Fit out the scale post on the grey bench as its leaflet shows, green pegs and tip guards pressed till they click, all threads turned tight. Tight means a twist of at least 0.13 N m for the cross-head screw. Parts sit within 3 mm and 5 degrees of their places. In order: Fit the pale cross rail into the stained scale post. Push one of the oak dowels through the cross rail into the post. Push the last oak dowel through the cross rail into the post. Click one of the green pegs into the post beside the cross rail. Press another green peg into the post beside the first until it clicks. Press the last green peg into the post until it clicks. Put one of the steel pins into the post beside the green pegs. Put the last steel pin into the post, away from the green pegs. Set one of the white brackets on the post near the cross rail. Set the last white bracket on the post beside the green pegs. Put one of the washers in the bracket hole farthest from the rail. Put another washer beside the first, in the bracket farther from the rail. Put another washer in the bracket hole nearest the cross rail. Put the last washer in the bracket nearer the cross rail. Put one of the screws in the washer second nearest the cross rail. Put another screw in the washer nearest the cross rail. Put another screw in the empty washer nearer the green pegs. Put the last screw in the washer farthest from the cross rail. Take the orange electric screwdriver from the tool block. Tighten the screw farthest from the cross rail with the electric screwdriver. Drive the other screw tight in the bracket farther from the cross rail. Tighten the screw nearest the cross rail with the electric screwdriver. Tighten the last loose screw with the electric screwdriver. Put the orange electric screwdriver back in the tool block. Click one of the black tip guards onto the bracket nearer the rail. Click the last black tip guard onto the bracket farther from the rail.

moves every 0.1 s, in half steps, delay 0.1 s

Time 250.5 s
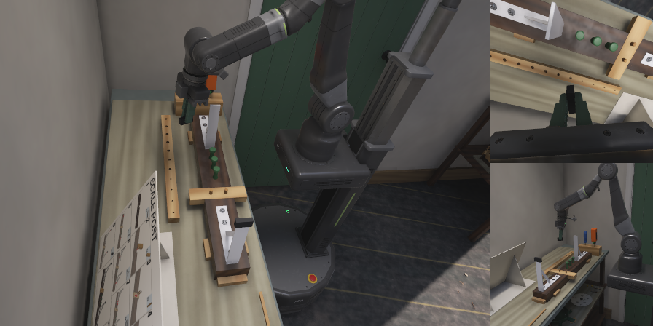C543 R486655459490599493552499414011e569547476

R558452558503538497500
R555456558503536497500
R547464550501530499500
R536478538501522499500
R519494520501512499500
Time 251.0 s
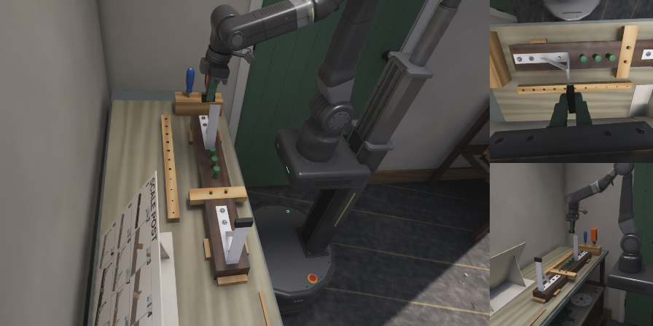C543 R498645472489599497526499403011e584543482

R507506507
R501508501
R500504500
hold
hold
hold
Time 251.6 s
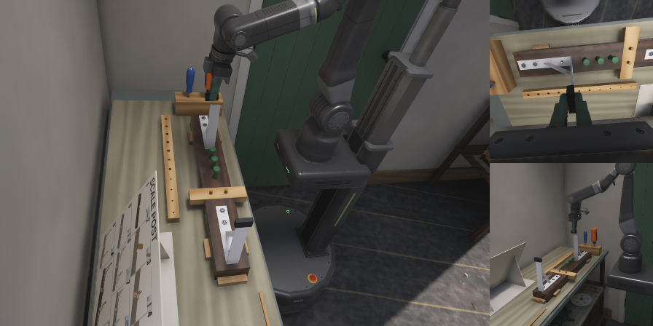C543 R499646474490599497523500403011e586543483

hold
hold
R500500500
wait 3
R508504500486500494500
R513510502472500488500
R513510505467500482500
R508508506467498479500
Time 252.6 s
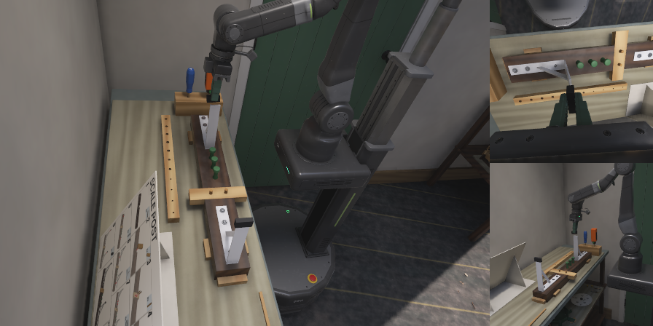C543 R501648474496599485522486403011e584543484

R504508504465498483500
R501506504465498489500
R503504503479500495500
R503502500493500498500
hold
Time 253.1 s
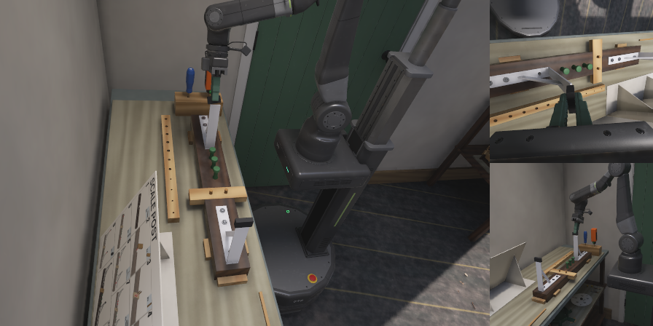C543 R501650475507591460520460411011e575545486

R502500496
R502500496
R503502497506500500500
R504502496518500505500
R504504496531500507500
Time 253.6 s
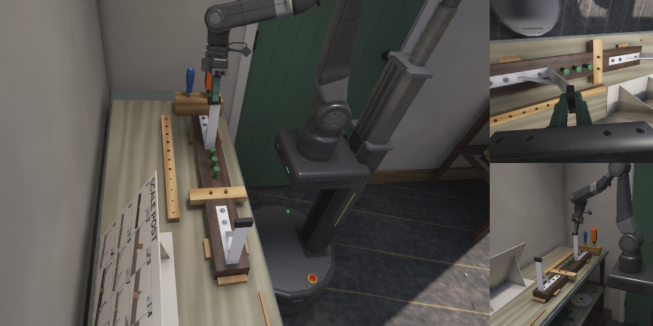C543 R502650474506593463521463410011e575545486

R506504495537500507500
R504502496535500508500
R506500497532500508500
R506502497528500507500
R503504497518500508500
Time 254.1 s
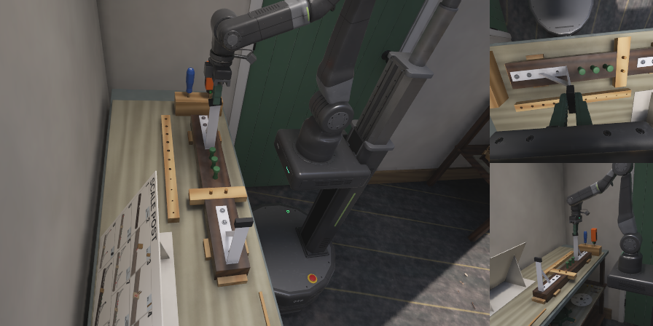C543 R503651474499600494522494403011e582544483

R503506500504500510500
R503506500495500518500
R503504500494500525500
R503502500497500520500
hold
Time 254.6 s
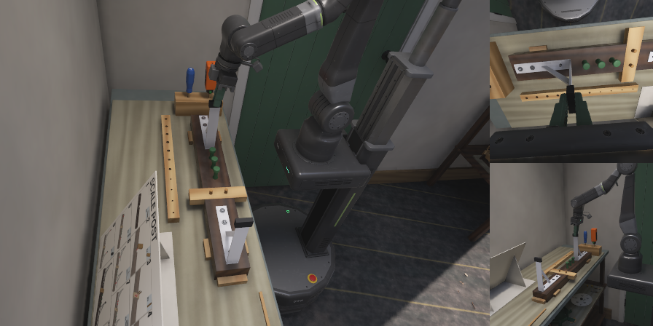C543 R503652474484599496522500402011e588543483

hold
hold
hold
R500508500
R500516500
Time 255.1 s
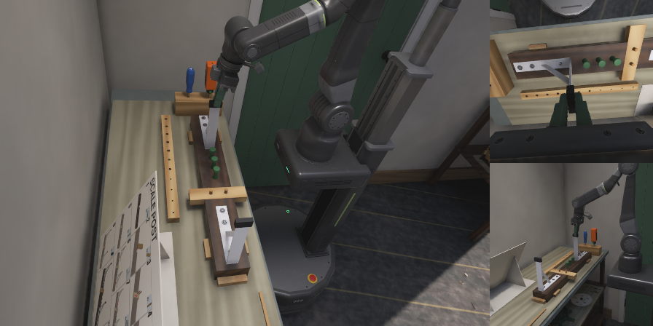C543 R503652474483598496522500402011e589542484

R500518500
R500516500
R501514499
R501516499
hold
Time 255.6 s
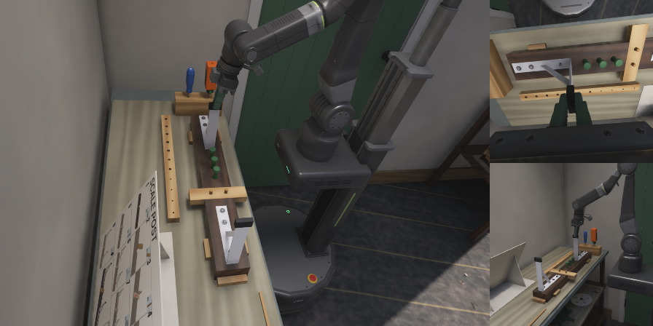C543 R503654474482598496522500402011e588543483

hold
hold
R500508500
R500502500
R501498499
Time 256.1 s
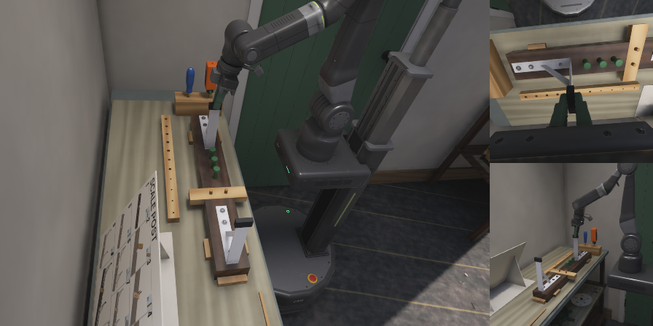C543 R503654474482598496522500402011e588543483

R501496499
R501494499
hold
hold
R501496499499500501517
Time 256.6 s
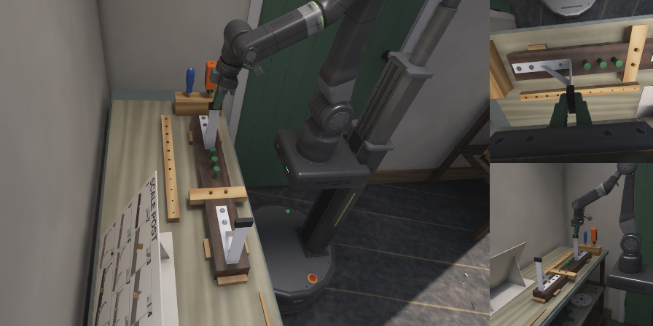C543 R503654474483598496522500402011e588543483

R500498500
hold
hold
R501500499
hold
